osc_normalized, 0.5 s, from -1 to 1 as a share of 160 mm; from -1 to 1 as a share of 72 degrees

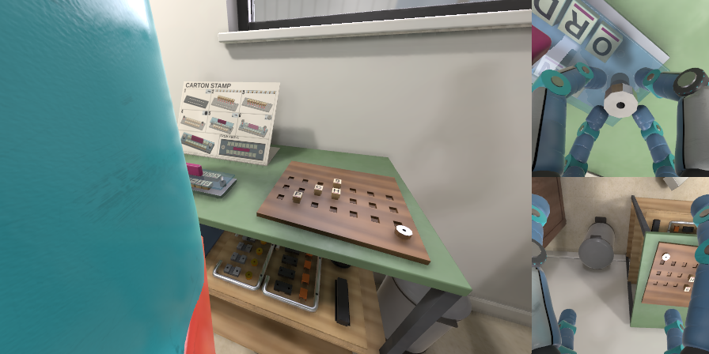R 450 -108 410, 0 0 -100, 0 100 0, 126, tips 0 -73 123, 72 0 123, 0 72 123, -72 0 123. L 78 680 49, 0 -1 -100, -82 -57 0, 36, tips 0 25 123, 24 0 123, 0 -25 123, -24 0 123. Base. Head 60 30. Camera 122 78 290, 43 75 -50, 87 -50 0

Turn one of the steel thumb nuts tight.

[0.000, 0.000, 0.000, 0.000, 0.000, 0.000, -1.00, 0.000, 0.000, 0.000, 0.000, 0.000, 0.000, 0.000, 0.000, 0.000, 0.000, 0.000, 0.000, -0.004, 0.004, 0.001, -0.001, -0.001, -0.010, 0.60, 0.000, -0.032, 0.000, -0.026, 0.000, 0.000, 0.000, 0.034, -0.006, 0.037, 0.000, -0.006, 0.000, 0.000, 0.000, 0.000, 0.000]
